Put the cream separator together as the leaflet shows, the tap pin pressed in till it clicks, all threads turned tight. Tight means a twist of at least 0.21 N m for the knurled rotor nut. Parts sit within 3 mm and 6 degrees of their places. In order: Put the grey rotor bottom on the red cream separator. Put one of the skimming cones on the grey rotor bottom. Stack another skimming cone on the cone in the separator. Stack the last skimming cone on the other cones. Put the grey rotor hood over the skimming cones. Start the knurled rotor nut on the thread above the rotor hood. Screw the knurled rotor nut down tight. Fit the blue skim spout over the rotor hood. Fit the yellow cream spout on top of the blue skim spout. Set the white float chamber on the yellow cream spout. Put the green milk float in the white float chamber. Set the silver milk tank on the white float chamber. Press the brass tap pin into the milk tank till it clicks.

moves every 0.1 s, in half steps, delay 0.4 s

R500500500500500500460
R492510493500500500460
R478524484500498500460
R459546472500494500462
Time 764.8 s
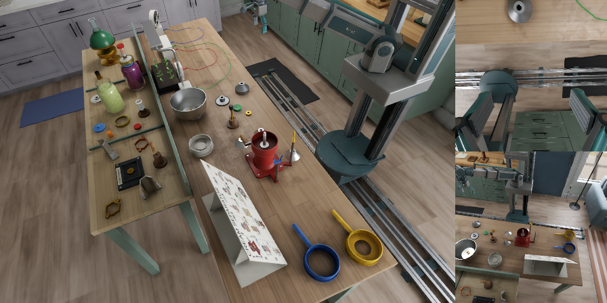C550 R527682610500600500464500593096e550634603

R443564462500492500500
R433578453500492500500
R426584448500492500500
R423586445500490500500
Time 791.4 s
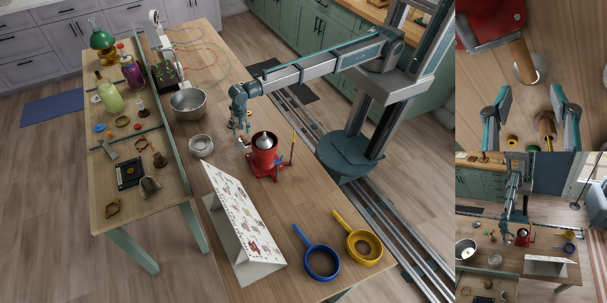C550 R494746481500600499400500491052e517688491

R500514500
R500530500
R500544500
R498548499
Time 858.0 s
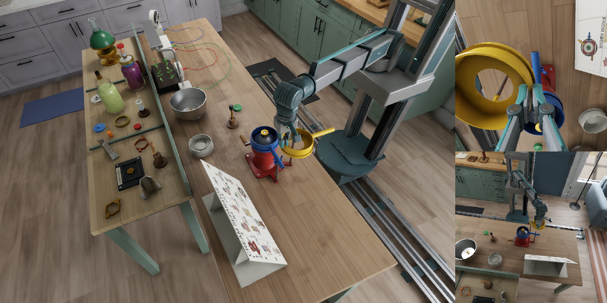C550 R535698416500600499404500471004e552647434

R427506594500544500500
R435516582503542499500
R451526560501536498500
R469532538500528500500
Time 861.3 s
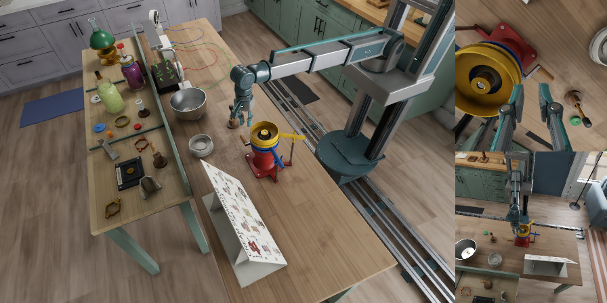C550 R499705456501600499410501543020e521653468

R399570557499534502500
R399570557499534502500
R401568558500534500500
R399568557502534501500
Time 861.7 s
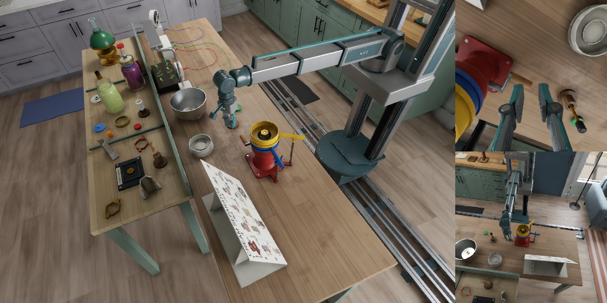C550 R481717466501600500421501562020e504662476

R400568555502534501500
R400568555501534503500
R402568554499532502500
R407564553499532502500
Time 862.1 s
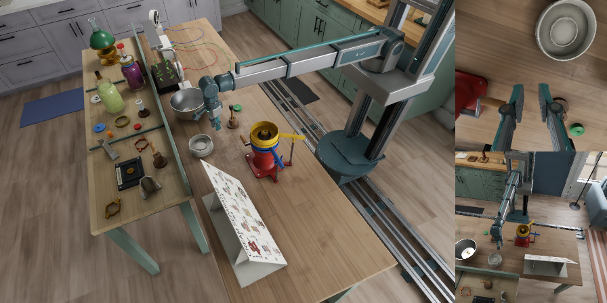C550 R463729476501600499436501577020e487672485

R422554546500526500500
R440542535500520500500
R466524520500512500500
R484512510
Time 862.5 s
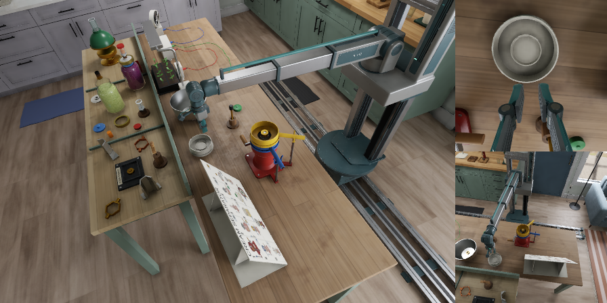C550 R445741486500600500453500588020e471683493

hold
hold
hold
R500514500
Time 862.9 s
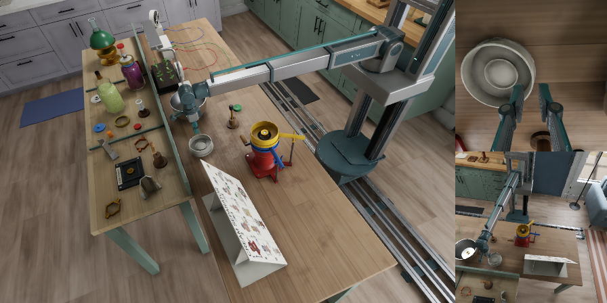C550 R435748492501600499464501593020e459691499

R501528498
R500544500502500501500
R500548500
R500544500
R500536500
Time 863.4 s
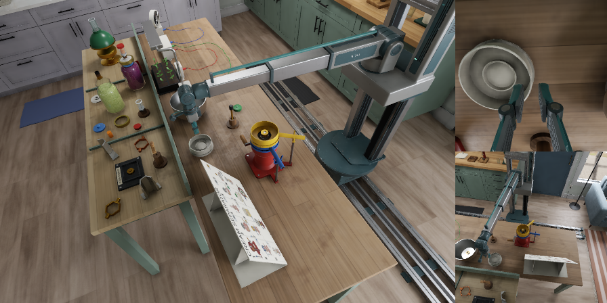C550 R435749492500600500464501593020e459691499

R500522500
hold
hold
R500500500499500502480
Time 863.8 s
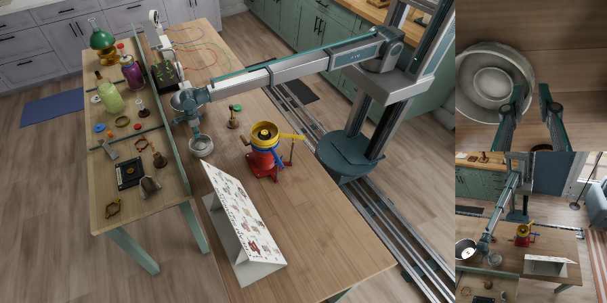C550 R435757492500600500464500593020e459698499

hold
hold
hold
hold
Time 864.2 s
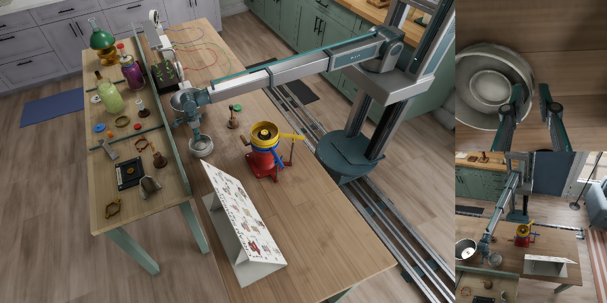C550 R435759492500600500464500593020e459701499

hold
hold
hold
R500476500
